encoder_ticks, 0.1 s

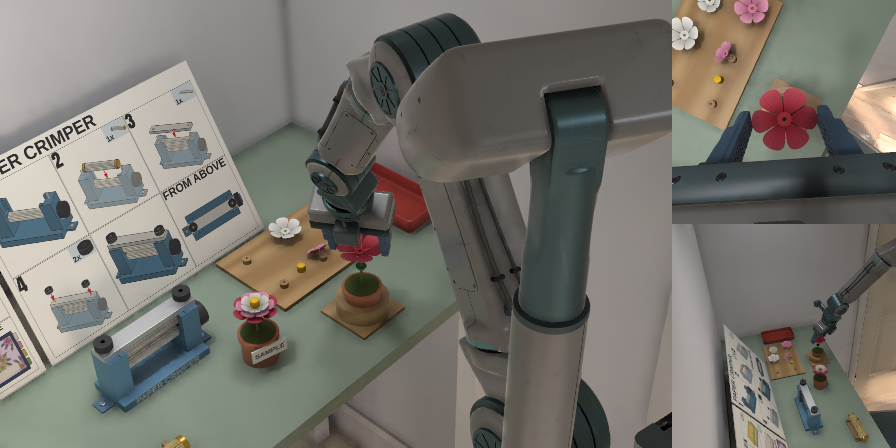R joints 1 25 -8 118 -31 22 -112, 549 -122 135, 26 -29 -92, -75 -66 -1, 65. Torso joints 519. Camera -467 574 1158, 66 -42 -62, -57 -82 -4
2058,2333,1955,3394,1697,2296,776,65,519

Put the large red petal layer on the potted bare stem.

2061,2335,1956,3393,1697,2294,773,61,519
